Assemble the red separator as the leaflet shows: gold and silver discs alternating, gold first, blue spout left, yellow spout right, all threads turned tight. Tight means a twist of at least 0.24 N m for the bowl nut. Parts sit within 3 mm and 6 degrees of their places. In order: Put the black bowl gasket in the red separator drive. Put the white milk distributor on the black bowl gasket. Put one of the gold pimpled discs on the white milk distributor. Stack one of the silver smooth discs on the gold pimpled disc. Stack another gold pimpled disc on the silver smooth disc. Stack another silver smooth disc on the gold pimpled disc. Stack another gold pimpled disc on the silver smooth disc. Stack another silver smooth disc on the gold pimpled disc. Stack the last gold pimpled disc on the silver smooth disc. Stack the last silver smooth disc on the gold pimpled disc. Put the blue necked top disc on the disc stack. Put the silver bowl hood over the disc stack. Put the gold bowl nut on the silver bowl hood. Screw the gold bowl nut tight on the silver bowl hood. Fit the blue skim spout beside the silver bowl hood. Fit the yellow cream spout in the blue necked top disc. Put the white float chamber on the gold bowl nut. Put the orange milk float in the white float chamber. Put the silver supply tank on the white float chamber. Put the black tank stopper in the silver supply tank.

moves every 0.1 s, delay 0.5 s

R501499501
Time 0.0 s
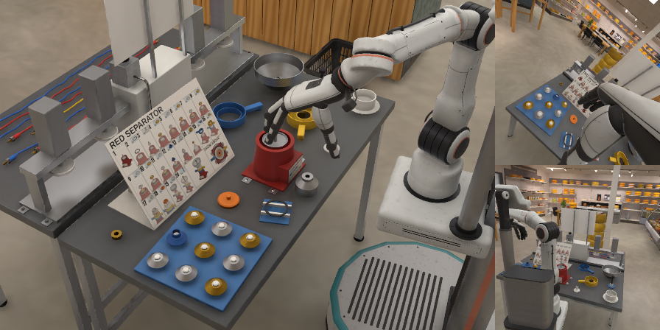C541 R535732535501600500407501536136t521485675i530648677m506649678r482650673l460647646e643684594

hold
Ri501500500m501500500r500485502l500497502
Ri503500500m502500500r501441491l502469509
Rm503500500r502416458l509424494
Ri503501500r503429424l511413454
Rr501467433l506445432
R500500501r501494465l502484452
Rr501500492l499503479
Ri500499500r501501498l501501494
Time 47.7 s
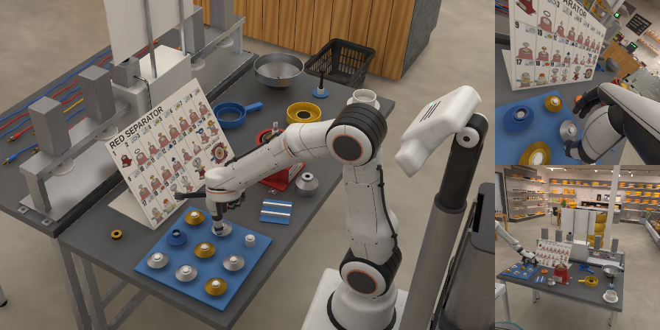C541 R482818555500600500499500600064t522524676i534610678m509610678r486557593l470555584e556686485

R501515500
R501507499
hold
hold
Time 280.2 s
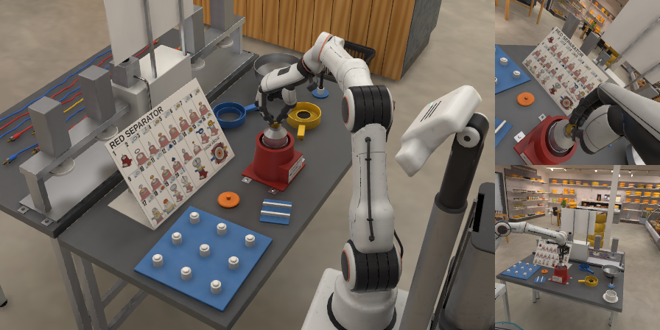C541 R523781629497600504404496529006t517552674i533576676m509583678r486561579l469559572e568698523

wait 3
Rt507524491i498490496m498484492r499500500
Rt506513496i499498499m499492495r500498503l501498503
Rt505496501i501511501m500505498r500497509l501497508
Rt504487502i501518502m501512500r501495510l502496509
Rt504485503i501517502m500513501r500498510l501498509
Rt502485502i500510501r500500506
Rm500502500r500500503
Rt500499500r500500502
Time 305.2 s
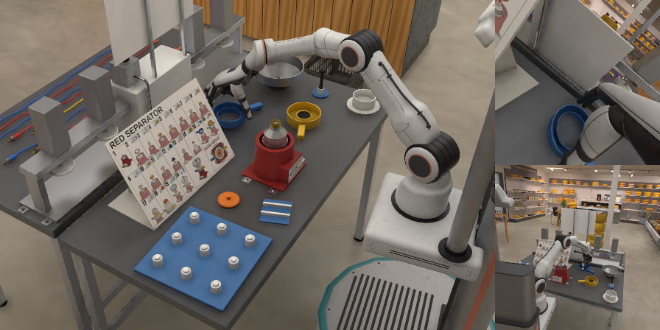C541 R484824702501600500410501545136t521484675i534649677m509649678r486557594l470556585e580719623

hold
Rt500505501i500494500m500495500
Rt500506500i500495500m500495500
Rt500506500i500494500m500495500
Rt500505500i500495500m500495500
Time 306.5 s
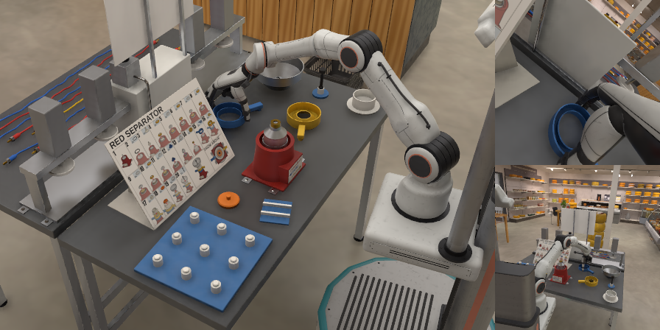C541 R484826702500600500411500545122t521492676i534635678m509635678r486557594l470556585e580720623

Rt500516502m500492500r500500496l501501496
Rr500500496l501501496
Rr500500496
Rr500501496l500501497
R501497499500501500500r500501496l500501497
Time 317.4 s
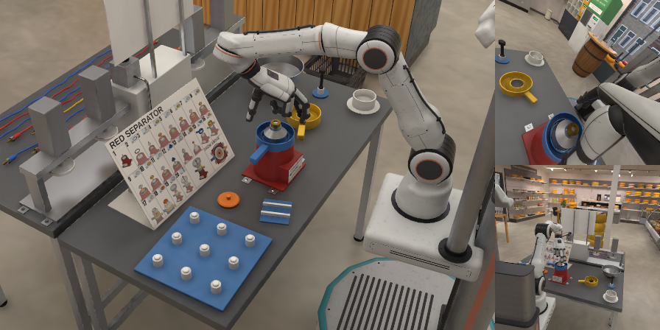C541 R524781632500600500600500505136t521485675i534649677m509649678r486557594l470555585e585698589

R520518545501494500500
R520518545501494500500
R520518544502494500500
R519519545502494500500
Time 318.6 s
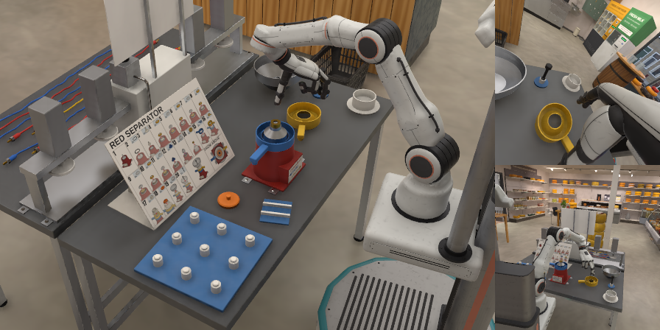C541 R548803690500600498595500531136t521485675i534649677m509649678r486557594l470555585e588704610

R500499499
hold
hold
hold
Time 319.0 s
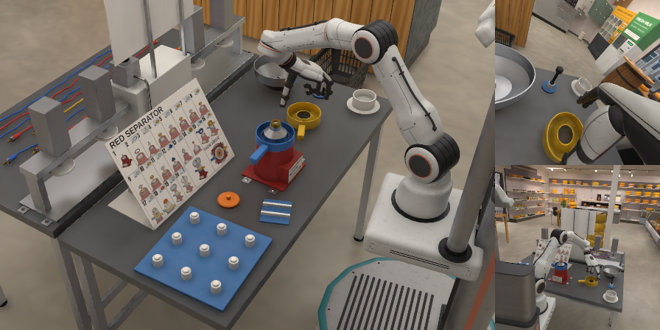C541 R552812700501600499593500536136t521485675i534649677m509649678r486557594l470555585e587708616

R500509497
R500520495
R500526496
R501525497
R501519499
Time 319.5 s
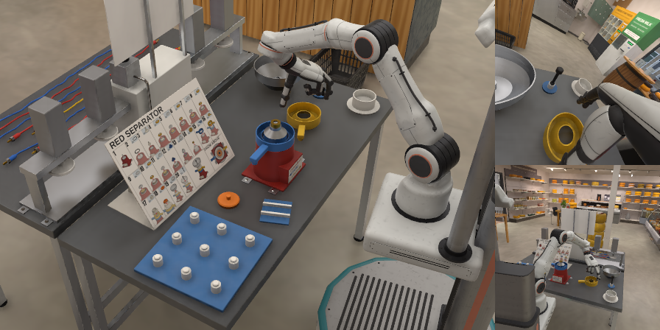C541 R552811700501600500593499536136t521485675i534649677m509649678r486557594l470555585e587707615

R501512499
R501505499
hold
hold
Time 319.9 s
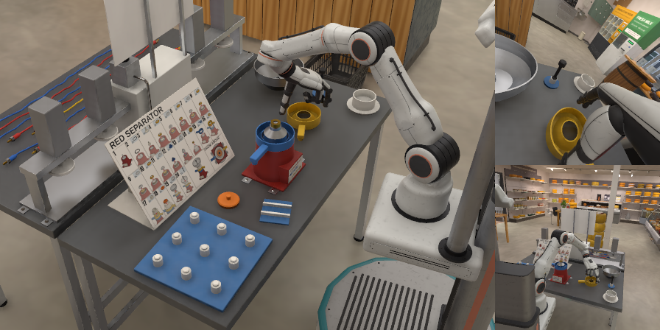C541 R551820699501600500593499536136t521485675i534649677m509649678r486557594l470555585e586709616

hold
Rt500507502i500497501m500497500
Rt500509502i500495501m500495500
Rt500508501
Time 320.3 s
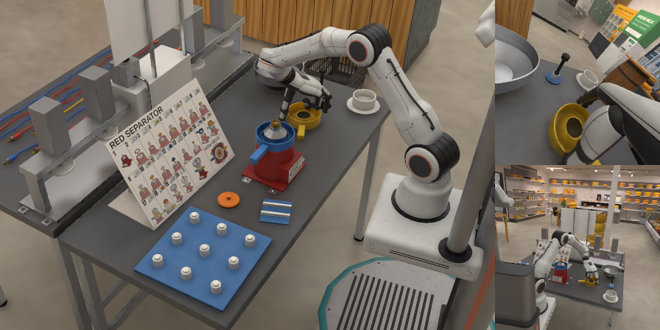C541 R552825699501600500593499535136t521485675i534649677m509649678r486557594l470555585e584711618

Rt500504500i500496500m500496500
Rt500503500i500496500m500496500
Rt500504500i500496500m500496500
Ri500496500m500496500
Rt500503500i500496500m500496500
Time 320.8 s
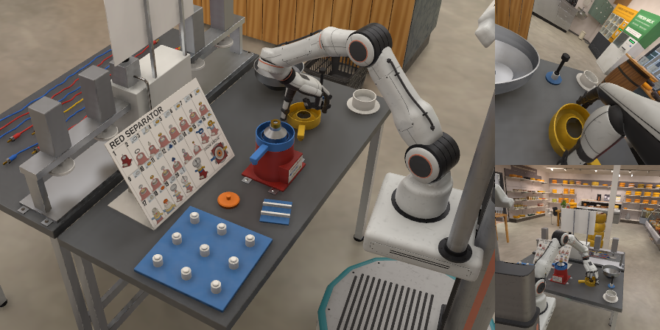C541 R552825699500600500593500536131t521492677i534644678m509645678r486557594l470555585e584711618

Rt500498500i500501500m500495500
hold
Rt500505501i500498501m500499500
Rt501513501i500494501m500498500r500501497l500501497
Rt501519502i500491501m500495500r500500496l501500496
Rt500516501m500493500r500500496l501501496
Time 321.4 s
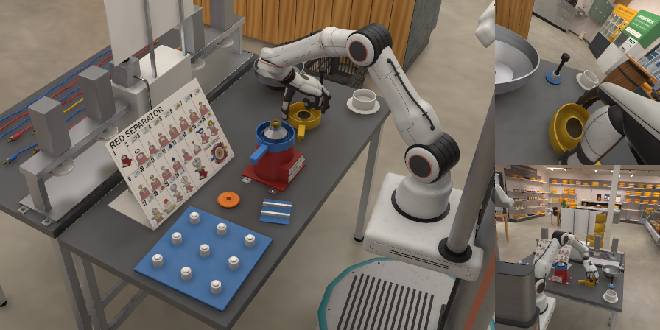C541 R552825699500600500593500536120t521497677i534638678m509639678r486557594l470555585e584711618

Rt500514501i499492501r500500496l501501496
Rr500500496l501501496
Rr500501496
Rr500501496l500501497
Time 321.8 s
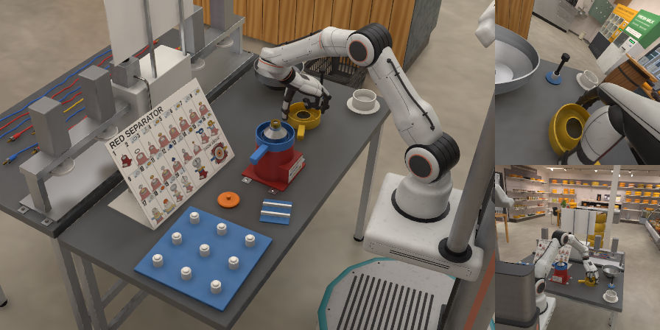C541 R552825699500600500593500536119t521498677i534638679m509638678r486557593l470555584e584711618

Rr500501496l500501497
R500497498500499500500
R498485494500494500500r499501496l500501497
R496471489500487500500
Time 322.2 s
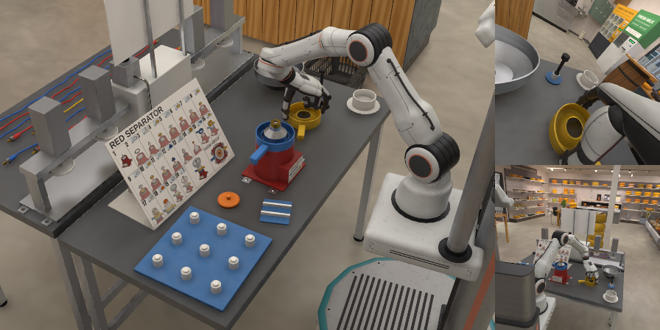C541 R552825699500600500593500536117t521499677i534637678m509638678r486557587l470557578e584711618

R493460482500479500500
R490457476499473500500i500492501r500502499l500501499
R489459473499471500500
R489462473500471500500
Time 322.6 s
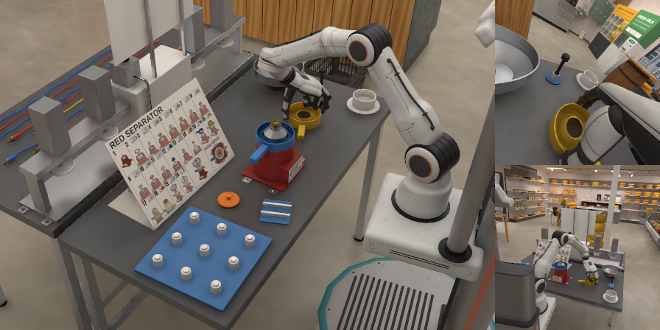C541 R551825699501600500593500536117t521499677i533637678m509638678r486558583l470558575e584711618

R489466473500470500500
R489468473499470500500
R490469473499470500500
R490470473499470500500
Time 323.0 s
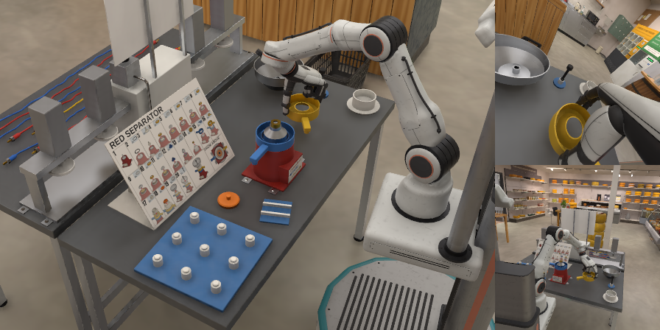C541 R548810692500600500578500562117t521499677i534637678m509638678r486559580l469559573e593699605

R489472473499470500500
R489473473499470501500
R490474473498470501500
R490475474498470500500
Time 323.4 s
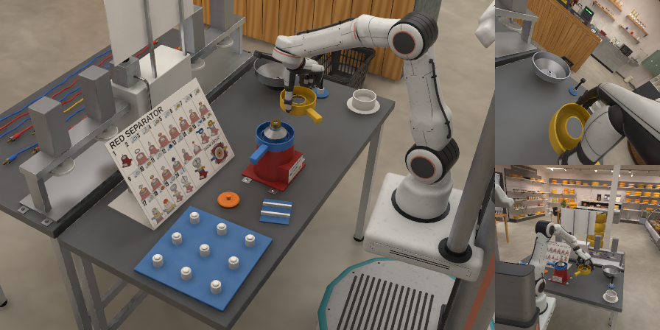C541 R543795680501600500542499591117t521499677i534637678m509638678r486560580l469559572e607689590

R490478476499472501500
R491481477498474501500
R492484479498476501500
R492487480498478501500
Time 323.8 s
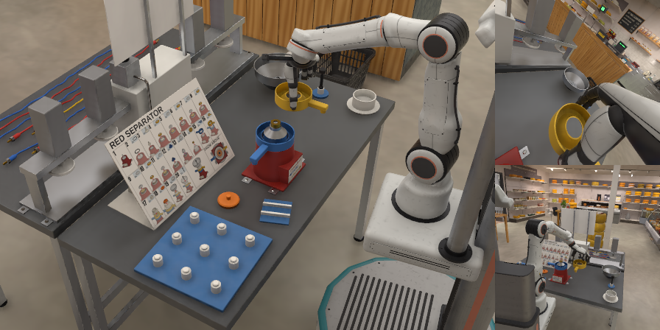C541 R538783668501600501496499600117t521499677i534637678m509638678r486560580l469559572e622685578

R492490481498479501500
R492492482498479501500
R492495482498479501500
R493497482498480501500
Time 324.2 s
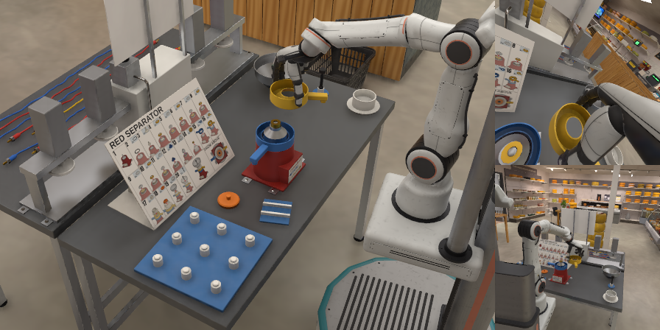C541 R534774657501600501454499589117t521499677i534637678m509638678r486560580l469559572e633684570

R493499482498480500500
R492501481497479500500
R491503481497478501500
R491506481498477501500
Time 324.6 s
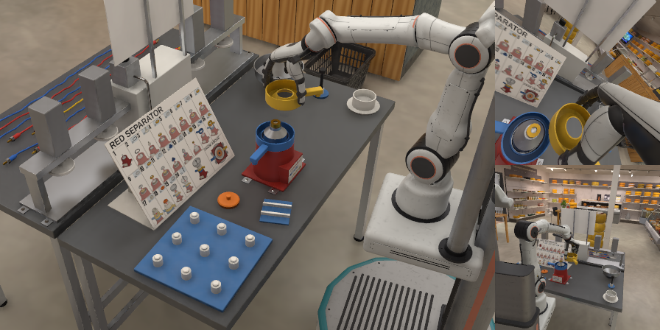C541 R530769649501600502427499569117t521499677i534637678m509638678r486560580l469559572e637685567

R492510480498477501500
R492513482497480501500
R495517488497486500500
R497520494498493500500
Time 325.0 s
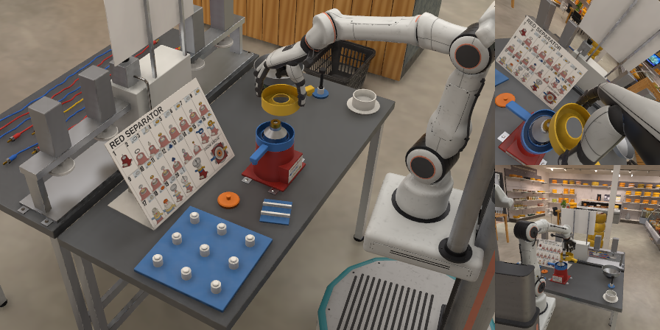C541 R527769640501600502409500542117t521499677i534637678m509638678r486560580l469559572e637685567

R499514497
R500504499499500501500
hold
hold
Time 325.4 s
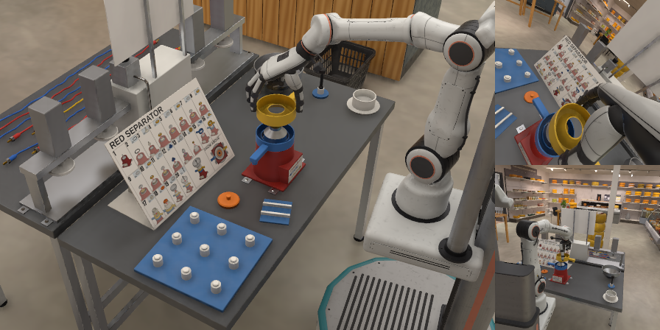C541 R523773632500600502400500509117t521499677i534637678m509638678r486560580l469559572e633684570

hold
hold
hold
R503509497
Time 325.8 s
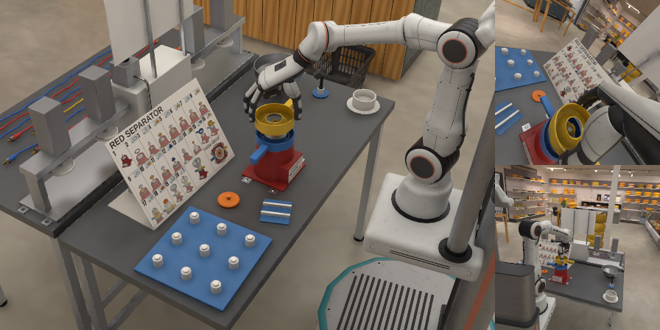C541 R522779630500600501400500503117t521499677i534637678m509638678r486560580l469559572e631684572

R504516495
R503513497500499500500
hold
hold
hold
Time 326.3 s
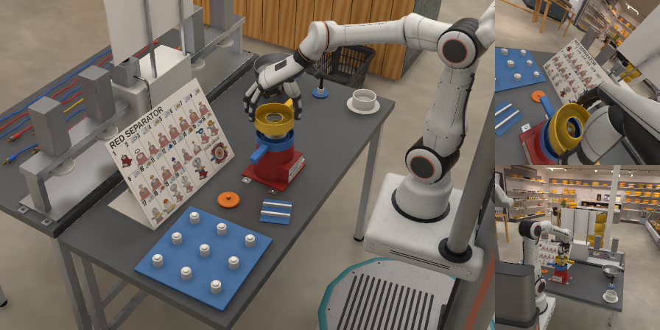C541 R522779630500600500400500503117t521499677i534637678m509638678r486560580l469559572e631684572

R501500500
R501502500
R500504500
R500504499
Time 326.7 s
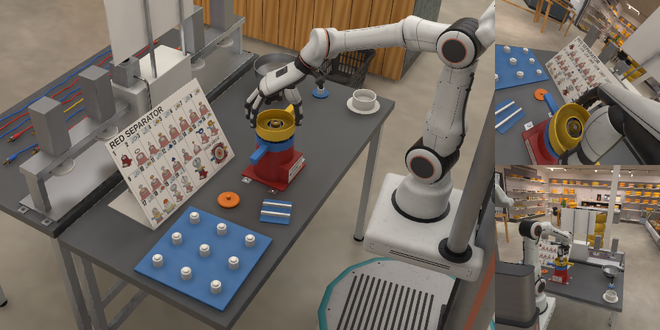C541 R523783629500600500400500502117t521499677i534637678m509638678r486560580l469559572e630684572

R501504499
R501504500
R500504500
R500504500
R501503500
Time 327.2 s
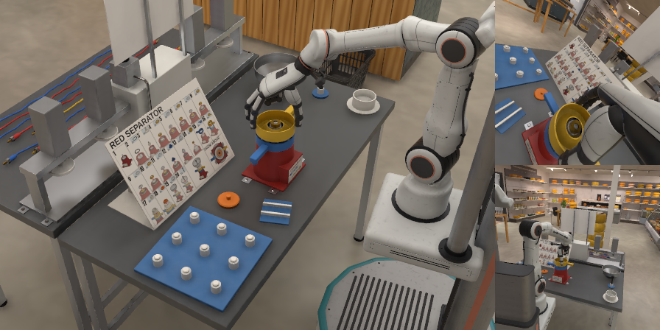C541 R523785629500600500400500502117t521499677i534637678m509638678r486560580l469559572e630684572

hold
R501499500
hold
hold
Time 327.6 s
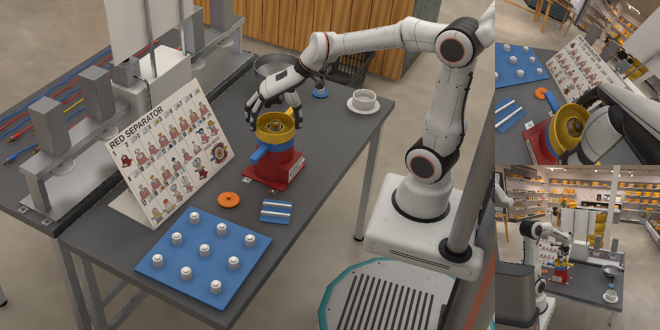C541 R523787629500600500400500502117t521499677i534637678m509638678r486560580l469559572e629684573

hold
hold
hold
Rt500507501i499496501m500497501
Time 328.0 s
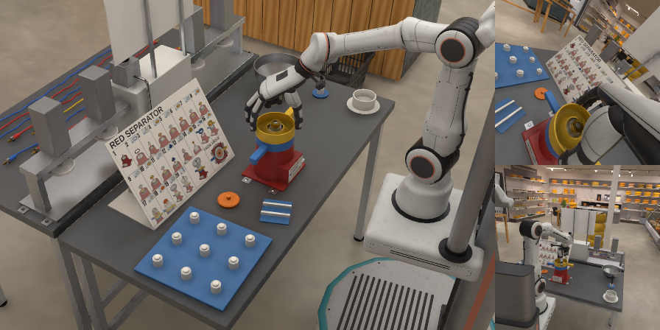C541 R523787629499600500400499502117t521499677i534636678m509638678r486560580l469559572e630684573

Rt500501500i500499500m500499500
Rt500499500i500501500m500501500
Rt500498500i500502500m500502500
Rt500498500i500502500m500502500
Rt500498500i500503500m500503500
Rt500492500i500504501m500508500r500500504l501498504
Rt500490499i500505500m500509500r500498505l500498504
Rt500492498i500505499r500496506l501497508
Ri500505499r500498507l500499505
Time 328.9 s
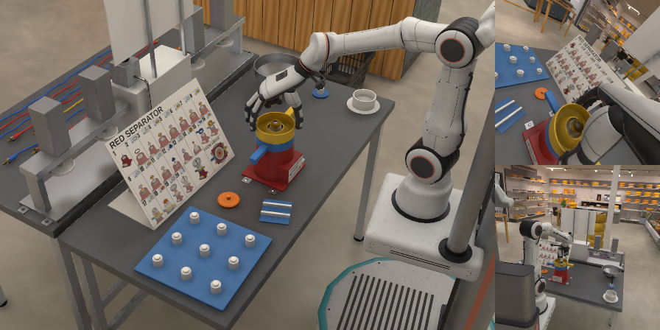C541 R523787629500600500400500502121t521496677i534638678m509639678r486560580l469559572e630684573

Rr500499506l500500505
Rr500501505l500500502
Rr500500503l501500502
Rr500500503l501500502
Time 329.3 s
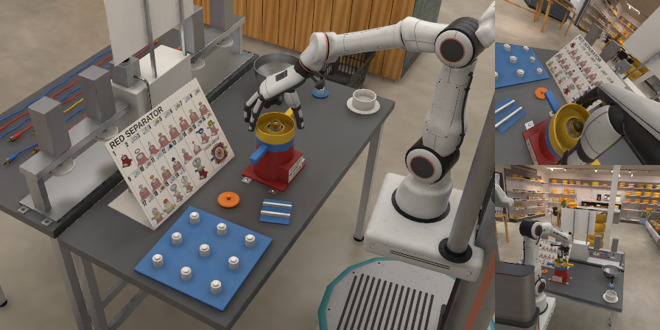C541 R523787629500600500400500502136t521488676i534644678m509647678r486559583l469558575e629684573

Rl501500502
Rl500499502
hold
Rl500499501
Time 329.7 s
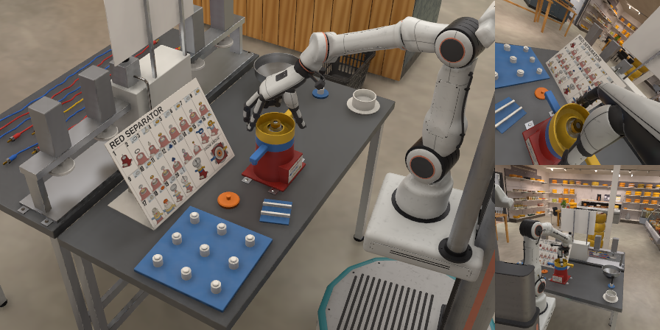C541 R523787629500600500400500502136t521484675i534647678m509649678r486557591l469557581e629684573

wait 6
R501493500
R501480500
R501472500
R501472500
R500480500
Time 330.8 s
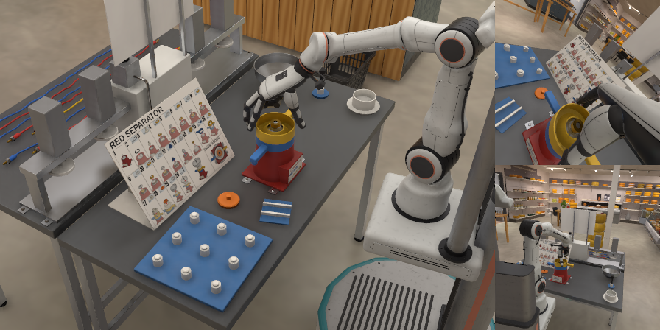C541 R523787629500600500400500502136t521485675i534647678m509649678r486557594l469555585e629684573

R500491500
R500498500
hold
hold
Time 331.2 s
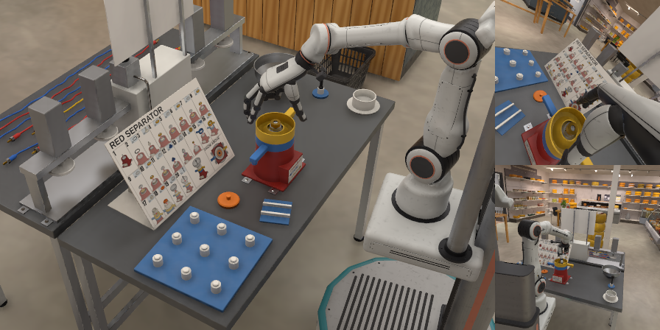C541 R523778629500600500400500502136t521485675i534647678m509649678r486557594l469555585e632684571

hold
hold
hold
hold
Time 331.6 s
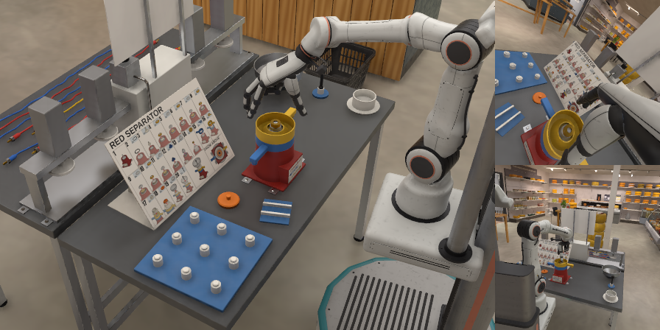C541 R523774629500600500400500502136t521485675i534647678m509649678r486557594l469555585e633684570

hold
hold
R500500500
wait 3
R511500512500508500500t500509502i500495500m500494500
R522500524500516500500t500514502i500489500m500489500
R530501531500521500500t500513502i500490500m500488500
R534503536501525500500m500488500
R535507538501526500500i500494499m500488500
R535510537501526499500t500498499i500491500m500495500
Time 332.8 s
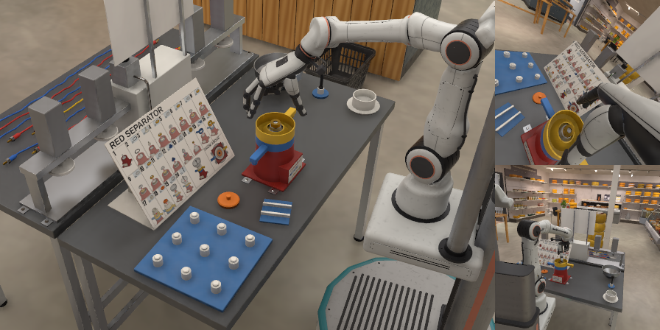C541 R523775630500600500400500504136t521485675i534647678m509649678r486557594l469555585e632684570

R535512537501526498500t500494499i500498500r500500499l501500499
R535513538502526498500t500496499i500499500m500498500r499500500l501500500
R534513537502525499500t500504499i500498500m500496500
R534513537502525499500t500508499
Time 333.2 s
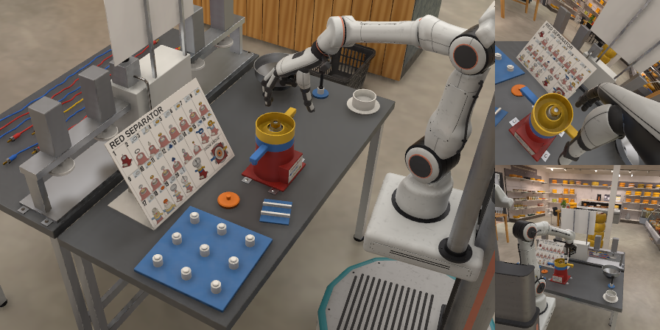C541 R537776644499600499407499537112t521501679i534635678m509634678r486557594l469555585e637685566

R533513536502524498500t500509499
R531514534502523498500t500502500i500497500m500497500
R531513534502523498500t501507501i500494500m500495500r500501496l500501497
R530513532502523498500t500502500i500501500m500499500r501500500l500501500
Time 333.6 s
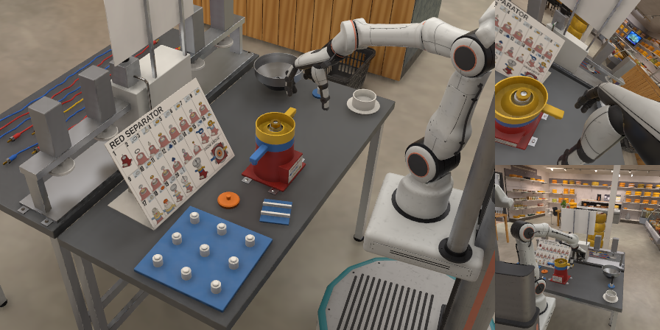C541 R551781660499600499428500569112t521496677i534629678m509629678r486557593l470555584e637685563

R531513533502523498500i500502500m500502500r500500501l500500501
R532513534502523498500
R533514535502524498500
R534515537502525498500
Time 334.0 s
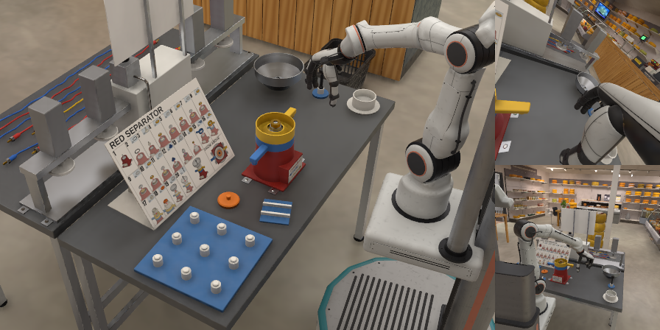C541 R565787675499600498457501590099t521504677i534625678m509625678r485557594l470555585e634685566

R534516537502525498500
R534516537502525498500
R534517536502525498500
R533518535502525498500
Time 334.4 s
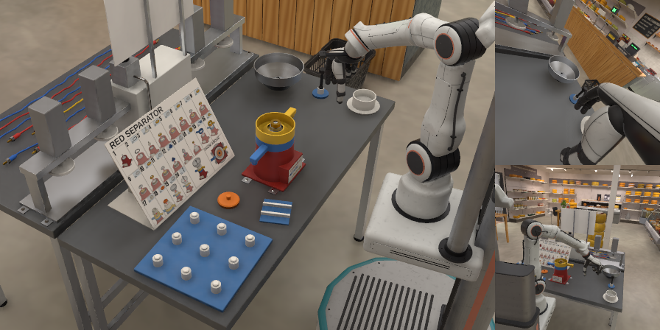C541 R578793689499600499491501600097t521507677i534626678m509626678r486557594l469555585e629684574

R533521535502525498500
R531522533502523499500
R525521526502518499500
R518518518502513498500
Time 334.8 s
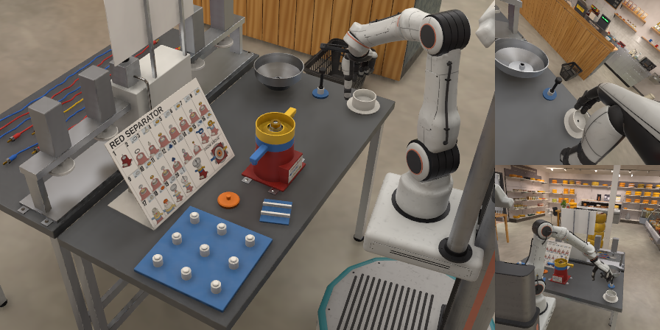C541 R593801705499600499528502596097t521507677i534626678m509626678r486557594l469555585e623686588

R509510509501507498500
hold
hold
R500499499
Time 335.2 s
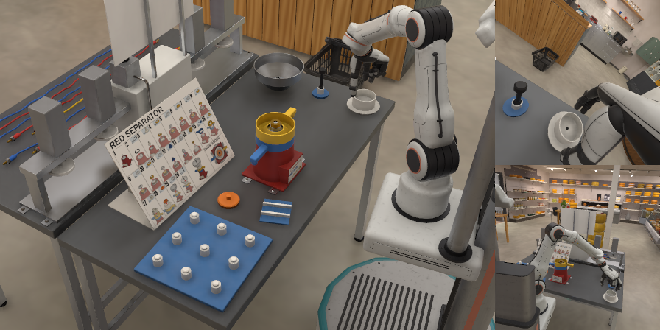C541 R606810720499600499560502580097t521507677i534626678m509626678r486557594l469555585e618691605

hold
hold
hold
hold
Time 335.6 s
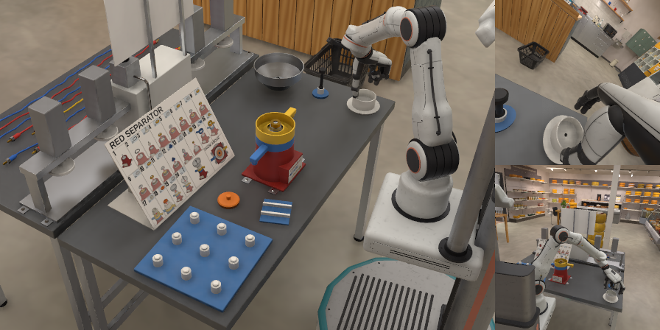C541 R610814724500600499566501575097t521507677i534626678m509626678r486557594l469555585e617695613

hold
R500499499
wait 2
R499511495
R499523492
R500524494
R500516498
R500507499
hold
